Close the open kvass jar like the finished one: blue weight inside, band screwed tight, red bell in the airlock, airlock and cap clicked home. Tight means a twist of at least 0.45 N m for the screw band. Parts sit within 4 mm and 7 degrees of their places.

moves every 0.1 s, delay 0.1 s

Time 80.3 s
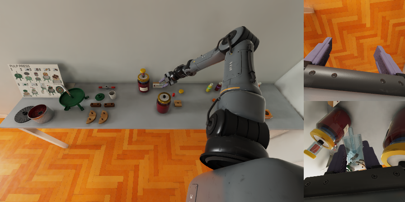C554 R519668414440577522538552423037e581555355 L375682189493599513530489595094e464642172 E432554

R499490491493512512500
R500490491493513512500
R500491490493513512500
R500491490493512512500
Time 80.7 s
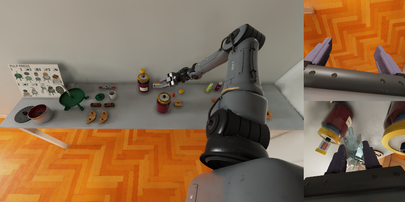C554 R519664411432569526516548414037e583553354 L375682189493599513530489595094e464642171 E432554

R500491490493512512500
R501491490493513511500
R501491489493513512500
R501492488493512512500
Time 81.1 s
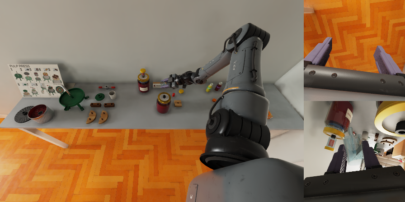C554 R519660406426558534487538408037e585552353 L375682189493599513530489595094e464642171 E432554

R501493487493512512500
R501493487493513512500
R502493487493513512500
R502494486494512512500
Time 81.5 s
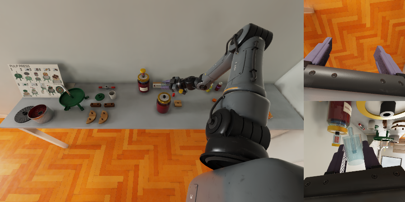C554 R520657400424548543464523410037e587552352 L375682189493599513530489595094e464642171 E432554

R502495484494512511500
R502498483493512511500
R502501483494511511500
R502506485496508508500
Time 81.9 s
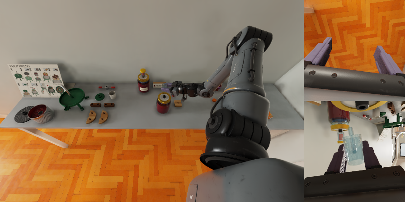C554 R521655394425541551447508416037e587554352 L375682189493599513530489595094e464642171 E432554

R502509489498504504500
R501507494
hold
hold
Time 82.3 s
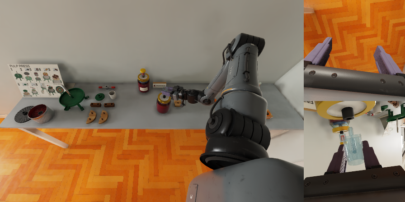C554 R522658389426538556440500420037e587559354 L375682189493599513530490595094e464642172 E432554

hold
R500505500
R500511500
R500512500
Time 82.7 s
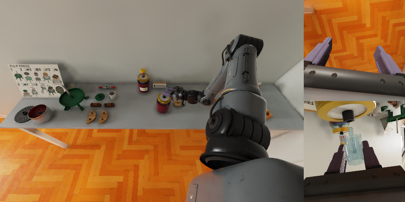C554 R522660389426538555440500420037e586562354 L375682189493599513530489595094e464642171 E432554

R500509500
R500505501500501500500
hold
R499500500500500500500
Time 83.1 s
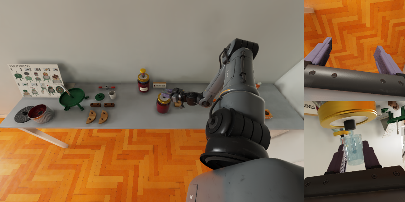C554 R522663389426538556440500420037e586564354 L375682189493599513530490595094e464642171 E432554

hold
R500500500
R500503500
R500505500
